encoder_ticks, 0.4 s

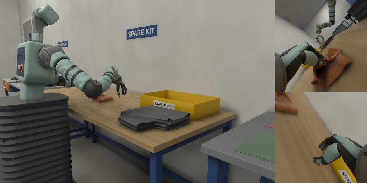R joints 24 55 -19 119 66 -76 44, 490 -244 107, 13 5 -99, 92 37 14, 37, tips 13 14 104, 17 64 105, 3 64 105. L joints 44 27 -9 50 141 -112 -58, 525 163 46, -5 -61 -79, 8 79 -61, 0, tips 11 -33 106, 16 -45 106, 3 -43 106. Torso joints 249. Base. Camera -288 -1369 349, 63 76 -16, 77 -63 0
2325,2675,1836,3407,2798,1185,2549,37,13,14,104,17,64,105,3,64,105,2553,2355,1940,2619,3658,771,1385,0,11,-33,106,16,-45,106,3,-43,106,249,0,0,2048

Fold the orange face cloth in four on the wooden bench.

2325,2675,1837,3408,2798,1185,2550,37,13,15,104,17,64,105,3,64,105,2630,2356,1894,2549,3642,699,1380,1,14,-53,99,16,-31,101,4,-38,103,249,0,0,2048
